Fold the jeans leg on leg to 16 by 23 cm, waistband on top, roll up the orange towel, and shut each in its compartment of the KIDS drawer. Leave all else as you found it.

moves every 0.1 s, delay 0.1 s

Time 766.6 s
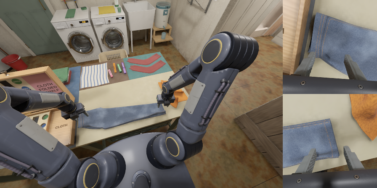C556 R539674342500600500599500512058e554545313 L398670318500600500590500544062e414546277 E484556

R501500505500488500500 L498499505500512500500
R501499504501491500500 L498498504500509500500
R501499501501495500500 L499498502500505500500
L500499500
hold
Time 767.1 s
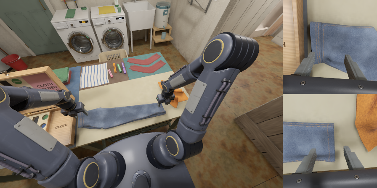C556 R539675344500600500596499529058e556546314 L397669321500600500596500528062e412547278 E484556

hold
R498505500499500501500
R496511500499500502500
R494517501499500503500
R493521501499500503500
R494519501500500503500
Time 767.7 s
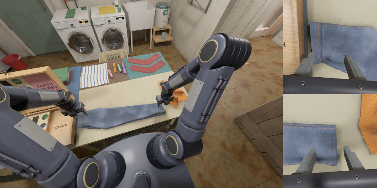C556 R538679345498600499596502528058e555549318 L397670321500600500596500529062e412547278 E484556

R496514500500500502500
R498507499
R499502499
hold
hold
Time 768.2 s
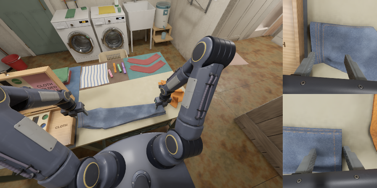C556 R535685345495600498596505529058e554553324 L397670321500600500596500529062e412547277 E484556

hold
R500500499
R500501499
R500502499
R500502499
R500502499
R500502499
R501502499
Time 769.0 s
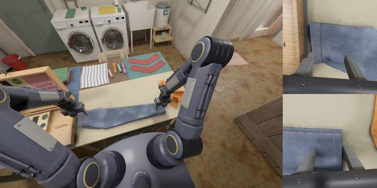C556 R535687345495600498596505529058e553554325 L397670321500600500596500529062e412547277 E484556

hold
R500501499
hold
hold
hold
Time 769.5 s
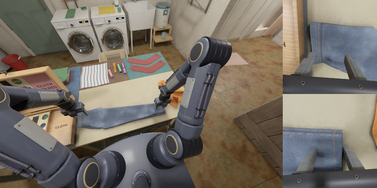C556 R535687345495600498596505528058e553554326 L397670321500600500596500529062e412547278 E484556

R500500499500500500497
R499501499
hold
R499501499500500500496
R499501499
R499501499500500500497
R498501498
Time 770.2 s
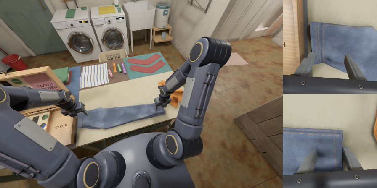C556 R535687345495600498596506529051e553555326 L397670321500600500596500529062e412547278 E484556

R499502498500500500497
R499502499
R499501499500500500497
R498501498
R499502498500500499497
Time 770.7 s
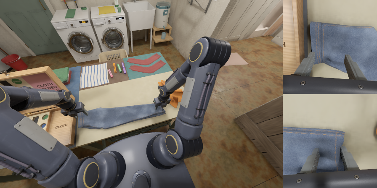C556 R534687345494600498596506529045e553555327 L397670321500600500596500529062e412547278 E484556

R499502499
R499501499500500500497
hold
R499502498501500499497
R498502498
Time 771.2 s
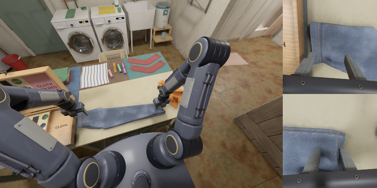C556 R533687345494600498596506529037e553555327 L397670321500600500596500529062e412547278 E484556

R499502499500500500497
R499502499
R499502499500500500497
R499501499500500499500
R500502499500500499497
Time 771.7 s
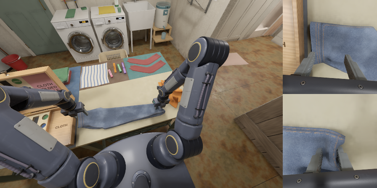C556 R532687344494600498596506529030e552555327 L397670321500600500596500529062e412547278 E484556

R500502499
R501502499500500500497
R501502499
R501502499500501499497
hold
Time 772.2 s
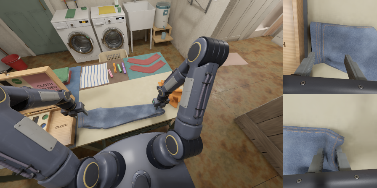C556 R532687344494600498596506529023e552554327 L397670321500600500596500529062e412547278 E484556

R502502500501500499497
hold
R501502500500500500497
R501502499
R502502499500500499497
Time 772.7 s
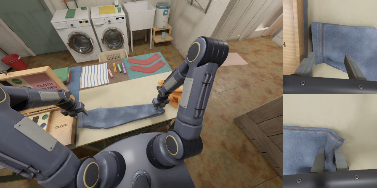C556 R532687344494600498596506528018e551554327 L397670321500600500596500529062e412547278 E484556

hold
R501502500500500500497
hold
hold
hold
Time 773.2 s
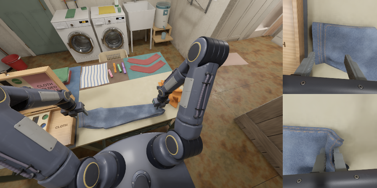C556 R532687344494600498596506529014e552554327 L397670321500600500596500529062e412547278 E484556

hold
R502502499500500499493
R502502499500500499493
R501502499501500500495
R501502499501500500495
R501502499500500499495
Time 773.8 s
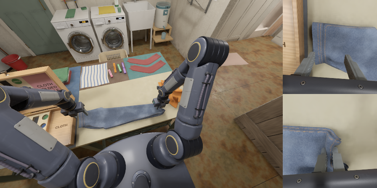C556 R532687344494600499596506529010e551554327 L397670321500600500596500529062e412547278 E484556

hold
hold
R500501499
hold
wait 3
R507499501501500499500
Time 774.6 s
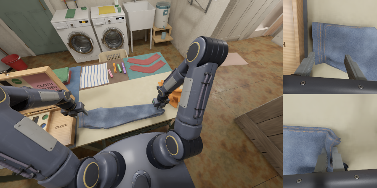C556 R532687344495600498596505529009e551554326 L397670321500600500596500529062e412547278 E484556

R512495503501500498500
R513489503501501497500
R509483502501500496500
R501478500501500497500
R494475498
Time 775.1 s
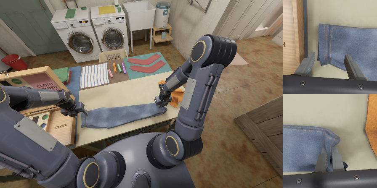C556 R536682345499600500596501528009e552551322 L397669321500600500596500529062e412547277 E484556

R490475497
R488476496
R486478496
R484479495
R482481495
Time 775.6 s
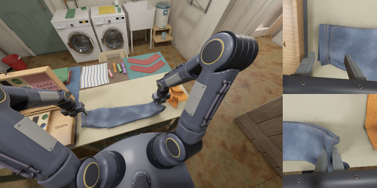C556 R530669344500600500596500528009e553544311 L397669321500600500596500529062e412547278 E484556

R481482494
R480484495
R480486494
R479487494
R478488495
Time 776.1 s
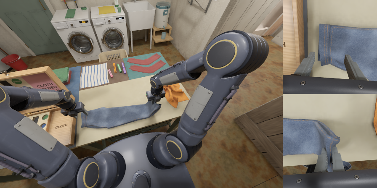C556 R520661341500600500596500528009e552541305 L397670321500600500596500529062e412547278 E484556

R481491495
R487494496
R493497497
hold
hold
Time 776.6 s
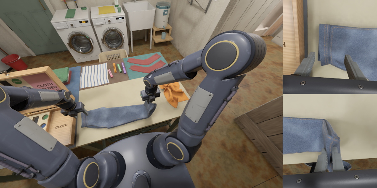C556 R512657340500600500596500528009e549540304 L397670321500600500596500529062e412547278 E484556

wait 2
R496499499
R490499497501500498500
R483499495501500497500
R478499494501499496500
R475499494502499496500
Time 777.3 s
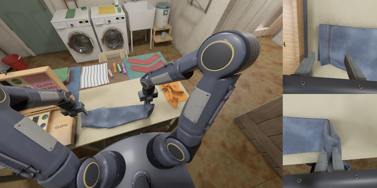C556 R508657339502600501596498528009e546540304 L397670321500600500596500529062e412547278 E484556

R477500494502500496500
R478502494502500495500
R477505494502500494500
R478507494502500493500
R478508494502500493500
